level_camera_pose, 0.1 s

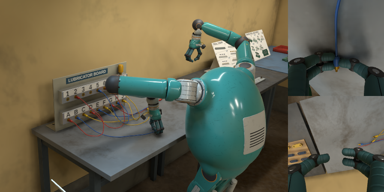R 343 558 2102, -3 100 4, -77 0 -63, 24, tips 0 -21 129, 12 20 130, -12 20 130. L 115 862 1673, 17 98 -3, -42 10 90, 6, tips 0 13 127, 12 -10 128, -12 -10 129. Base. Camera 861, 2 36 93, 100 -5 0
R586640775497600504423500437024t500500500i500500500m500500500 L529716668517598497458510590006t500500500i500500500m500500500 B500500500

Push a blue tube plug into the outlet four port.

L529716668518598496458511590000t500484490i500513493m500515492
